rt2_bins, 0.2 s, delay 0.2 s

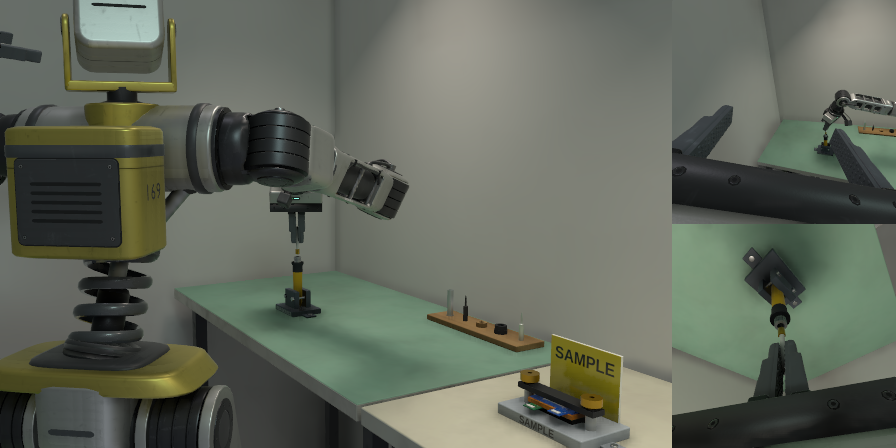R 591 -140 969, 37 6 -93, -15 99 0, 5. L 266 295 1347, 84 -54 -8, -53 -77 -34, 110. Base. Camera -925 -449 1188, 98 14 -12, 15 -99 0

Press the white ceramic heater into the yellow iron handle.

0 128 128 125 128 128 128 255 128 128 128 128 128 128 0 128 128 128
